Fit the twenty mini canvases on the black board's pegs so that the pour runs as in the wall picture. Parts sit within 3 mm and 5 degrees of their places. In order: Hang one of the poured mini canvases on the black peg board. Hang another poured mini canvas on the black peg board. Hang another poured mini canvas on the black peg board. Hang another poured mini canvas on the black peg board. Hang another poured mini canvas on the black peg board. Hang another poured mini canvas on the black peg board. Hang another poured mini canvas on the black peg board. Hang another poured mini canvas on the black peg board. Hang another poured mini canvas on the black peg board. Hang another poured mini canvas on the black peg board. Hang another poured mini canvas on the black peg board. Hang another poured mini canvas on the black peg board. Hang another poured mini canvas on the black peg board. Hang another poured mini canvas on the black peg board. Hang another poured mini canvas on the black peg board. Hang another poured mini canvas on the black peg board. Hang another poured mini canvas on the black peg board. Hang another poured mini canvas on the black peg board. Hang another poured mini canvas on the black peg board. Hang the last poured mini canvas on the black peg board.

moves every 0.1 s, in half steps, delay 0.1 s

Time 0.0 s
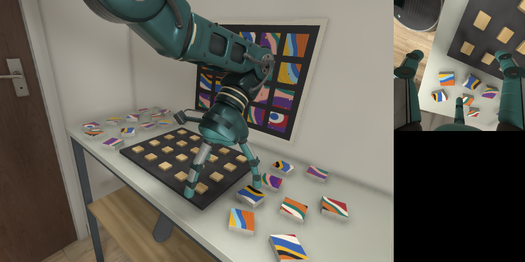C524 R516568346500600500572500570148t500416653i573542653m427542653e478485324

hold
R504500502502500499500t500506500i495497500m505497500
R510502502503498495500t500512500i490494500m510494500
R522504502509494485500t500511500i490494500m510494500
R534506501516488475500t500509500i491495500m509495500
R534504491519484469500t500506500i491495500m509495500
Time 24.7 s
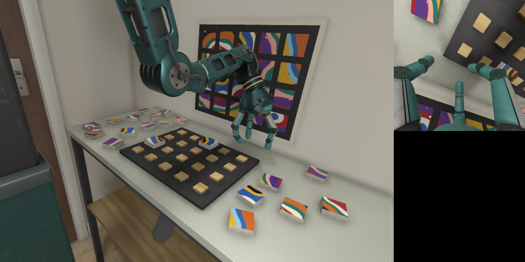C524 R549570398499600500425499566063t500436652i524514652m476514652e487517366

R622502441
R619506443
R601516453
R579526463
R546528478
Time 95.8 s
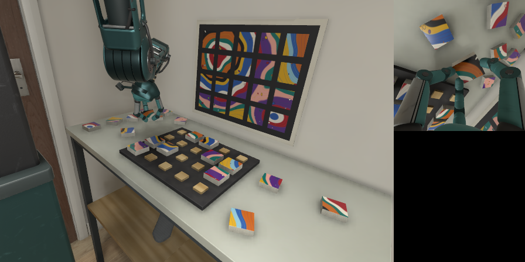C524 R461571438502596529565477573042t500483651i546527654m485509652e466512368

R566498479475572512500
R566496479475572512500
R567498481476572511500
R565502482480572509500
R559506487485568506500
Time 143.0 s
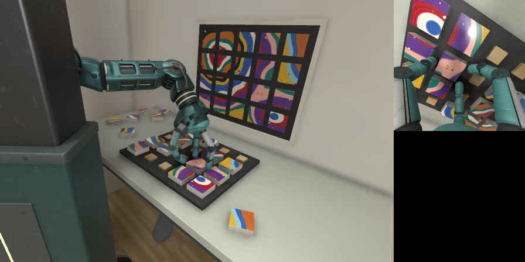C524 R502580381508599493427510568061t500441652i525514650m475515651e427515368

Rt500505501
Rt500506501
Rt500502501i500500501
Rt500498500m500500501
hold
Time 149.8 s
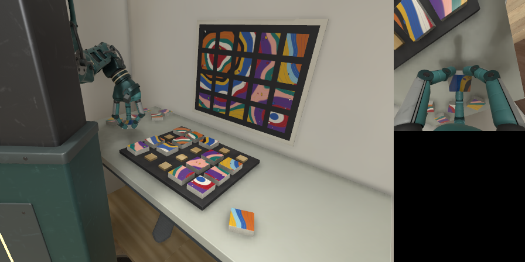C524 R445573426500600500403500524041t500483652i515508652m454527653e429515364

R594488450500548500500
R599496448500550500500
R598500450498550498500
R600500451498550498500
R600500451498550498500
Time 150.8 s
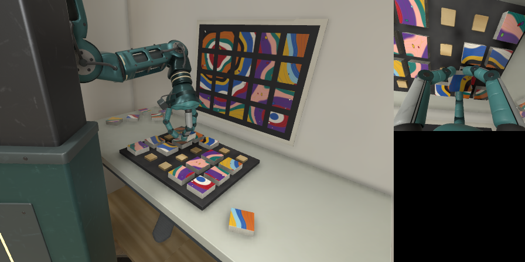C524 R495570399500600501457499590041t500483652i515508652m454527653e436515374

R524516490498512500500
R506510499
R500504500500500498500
hold
hold
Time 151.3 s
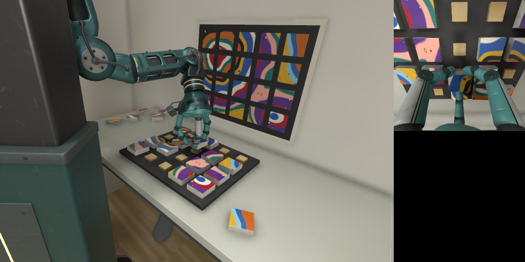C524 R501574396500600500468500595041t500483652i515508652m454527653e441514376

R498510498505498495500
R497518495510498490500
R497522495512498490500
R498520498510498492500
R500516500505498495500
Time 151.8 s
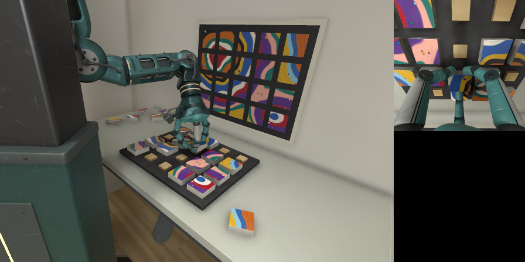C524 R501577395505600506467496594041t500483652i515508652m454527653e437515373

R500514500
hold
hold
hold
hold
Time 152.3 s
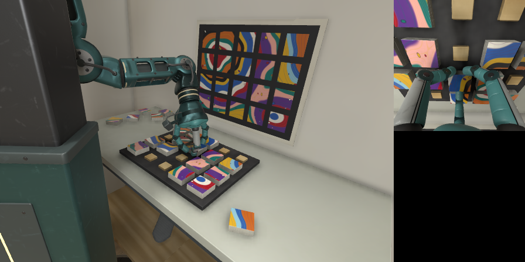C524 R501580395507599508466495594041t500483652i515508652m454527653e435515373

Rt500491499i506503499m494503500
Rt500493498m491505500
Rt500493497m489506499
Rt500493500i508504501m495503500
Rt500496502i505503501m499501500
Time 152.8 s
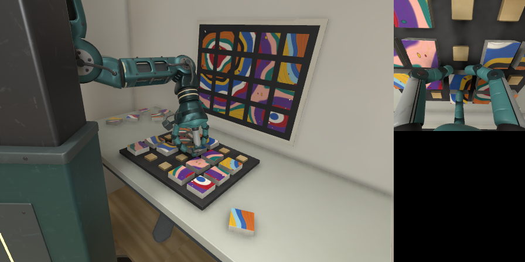C524 R501580395507599508466495594053t500476650i519511651m449530653e435515373

Rt500498503i503501501m501499500
Rm503498500
Rt500501500m505497499
Rt500501500
Rm501500500
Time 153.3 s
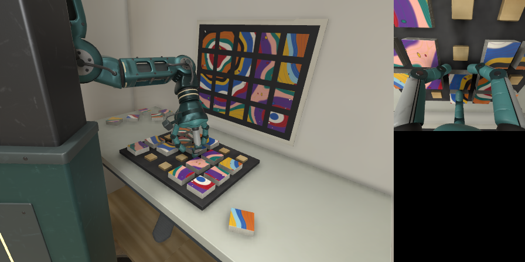C524 R501580395507599508466495594058t500473652i524514652m451529653e435515373

Rm498501500
hold
R500498500
R500488500
R498478502t500499500
R493468507500506500500
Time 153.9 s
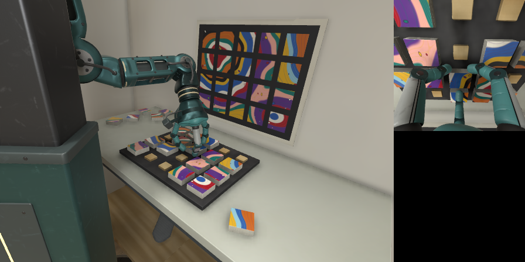C524 R501578395507599508466495594057t500473652i524514652m451528652e435515373

R485462518502512502500
R470466543504524501500
R454474567509534495500
R451486581520536491500
R452498587529536487500
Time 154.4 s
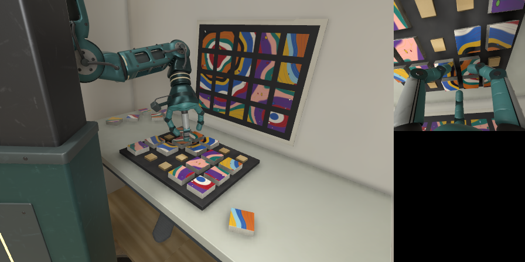C524 R494570406512599511485491598058t500472652i523514652m451529652e435515374

R454502589534538490500
R452504585538540494500
R451504581538544503500
R452504577535548510500
R452502575529552519500
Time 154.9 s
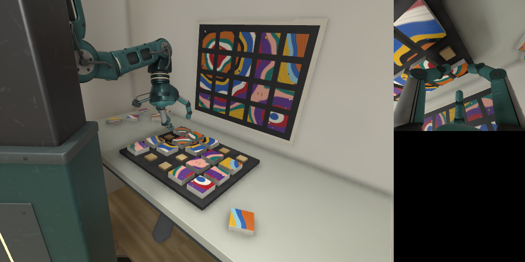C524 R482570429525591533520462590058t500472652i523514652m451529652e432515373

R451502571524554525500
R447502568517556527500
R446502566511556532500
R442502563502554535500
R438502562494552535500
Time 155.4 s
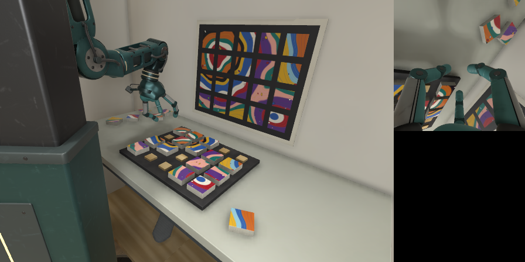C524 R468570448522591535569460561058t500472652i523514652m451529652e435514379

R432500561484548536500
R429498558476544534500
R424498560468542531500
R424500562467542525500
R433508559477540516500
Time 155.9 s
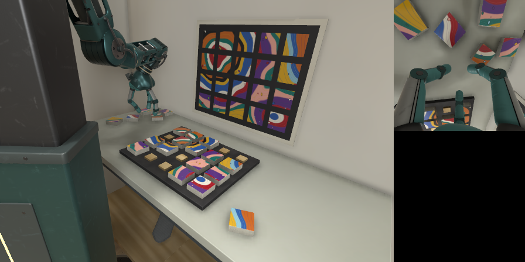C524 R449571463505600508595493529058t500472652i523514652m451529652e440509398

R448522554490536508500
R469526535497524504500
R489520514502512500500
R499512504
hold
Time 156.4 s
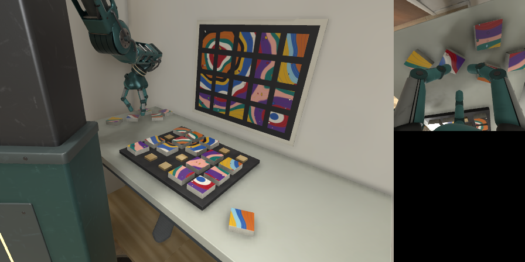C524 R439575472500600500600500507058t500472652i523514652m451529652e440503411

hold
R500500500
Rt500485501i502501501m509495501
Rt500475503m513492501
R500500500t500475502m513492501
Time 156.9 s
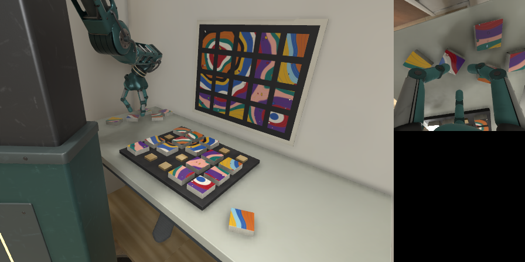C524 R439576472500600500600500507060t500465653i524514652m454526653e440503411

Rt500477499m513492500
Rm513493499
Rm510494499
hold
Rm503498500
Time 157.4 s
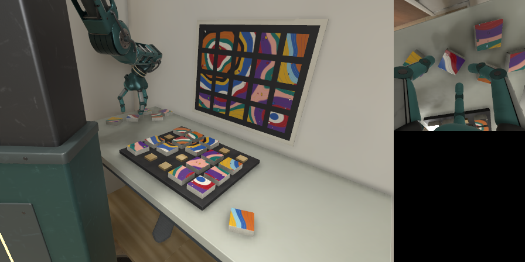C524 R439576472500600500600500507066t500437653i525514653m473516653e440503411

hold
hold
R500510500
R502520500
R502526500
R502526500
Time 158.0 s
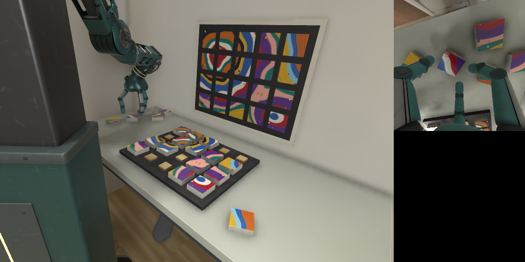C524 R439578472500600500600500507064t500437653i525514653m475515653e440503412

R500524498
R500518500
R500510500
hold
hold
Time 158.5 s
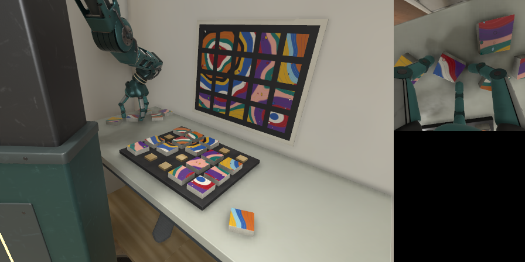C524 R439583472500600500600500507064t500437653i525514653m475515653e441501414

Rt500511500i493496500m507496500
hold
Ri493496500m507496500
hold
Rt500503500i497498500m503498500
Rt500505500i496497499m505497499
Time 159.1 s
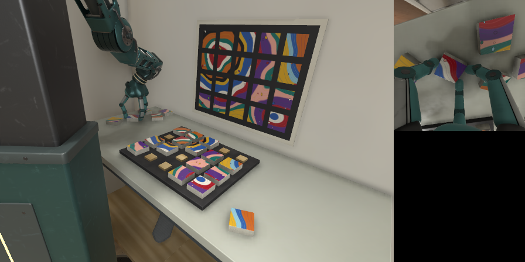C524 R439583472500600500600500507048t500446653i519511653m481511653e441501414

Rt500506499i495497498m506497498
Rt500507499i494497497m506497498
Rt500508499
Rt500509499i495497497m504498497
hold
hold
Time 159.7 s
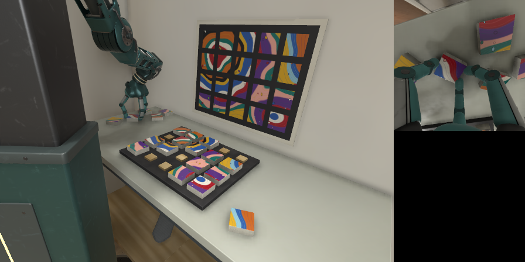C524 R439583472500600500600500507043t500447652i516509652m484509653e441501414

R500488500
R500476500
R503466496500502502500
R506458487500508502500
R520454465500526500500
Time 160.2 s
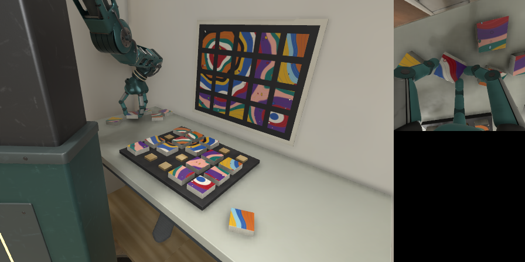C524 R440579472500600500600500507043t500447652i516509652m484509652e441502412

R533456441498544500500
R545470421498560500500
R553486410500570500500
R556496404500574500500
R556500404498574500500
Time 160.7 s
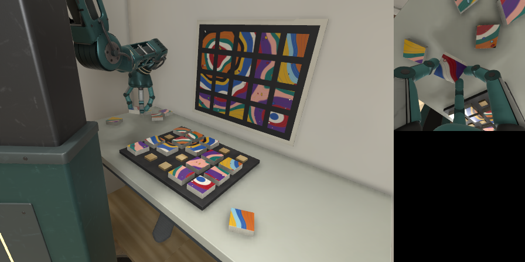C524 R449570456500600500594500465043t500447652i516509652m484509652e438512389

R556502404498574500500
R555502406498574498500
R556502404498574498500
R556500404498572498500
R556500404498574498500
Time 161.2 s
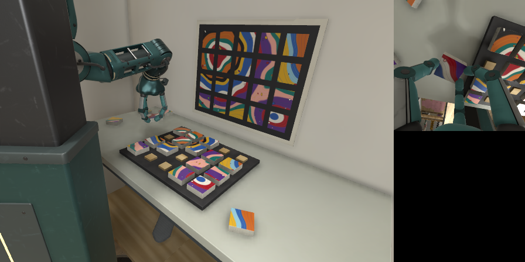C524 R464570430499600500550501413043t500447652i516509652m484509652e427515367

R555502406498574498500
R555502406498572498500
R558502405498572500500
R558502405498574500500
R557504407498572498500
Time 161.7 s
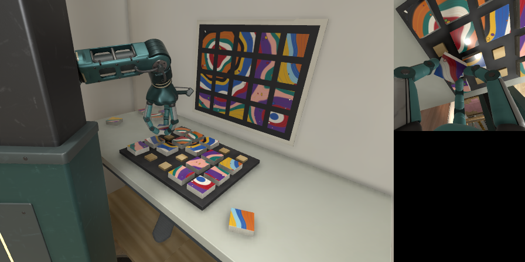C524 R478569405499600501484501401043t500447652i516509652m484509652e414513363

R551510416496564497500
R543516428496554499500
R528520454498536500500
R516520476498518500500
R506512491
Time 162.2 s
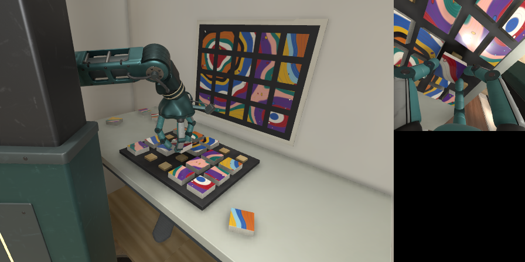C524 R489572385499600501436500423043t500447652i516509652m484509652e413513368

hold
R500500500498500498500
hold
hold
R498510500505500497500
